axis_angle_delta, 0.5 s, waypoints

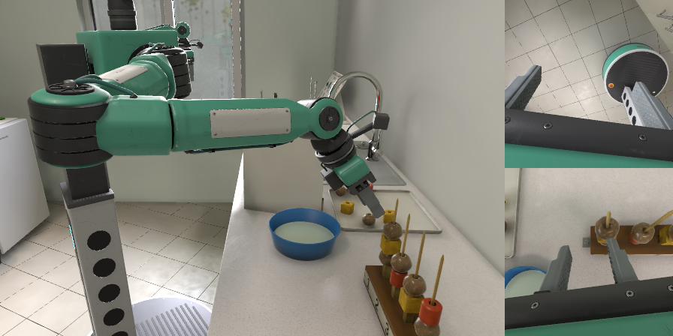R 290 -701 1101, 51 -26 -82, -45 -89 1, 43. L 441 515 1218, 0 0 -100, 0 -100 0, 110. Base. Camera -229 -1082 1409, 51 78 -36, 84 -55 -1

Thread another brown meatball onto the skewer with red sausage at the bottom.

right position: 9.4 8.6 -8.2; rotation: 0.01 0.00 1.00 35.2
left position: 0.1 -0.1 -0.1; rotation: 0.79 0.54 -0.29 0.1
base: 0.0 0.0 0.0
